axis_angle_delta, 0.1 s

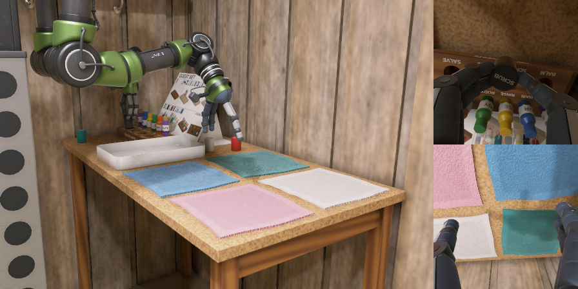R 399 -280 948, 17 0 -98, 0 100 0, 126, tips 0 -75 146, 12 74 147, -12 74 147. L 394 369 908, -7 -2 -100, -3 100 -2, 29, tips 0 23 145, 12 -23 146, -12 -23 146. Base. Camera -261 -1185 1167, 56 80 -22, 82 -58 1

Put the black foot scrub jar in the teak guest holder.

right position: 0.0 0.0 0.0; rotation: 0.68 -0.73 -0.05 0.1; middle: 0.0 0.0 0.0
left position: 3.3 1.8 -0.7; rotation: 0.04 -0.47 -0.88 0.5; gripper: 1.4; thumb: 0.0 -1.2 -0.4; index: 0.0 1.0 -0.3; middle: 0.0 1.0 -0.3
base: 0.0 0.0 0.0
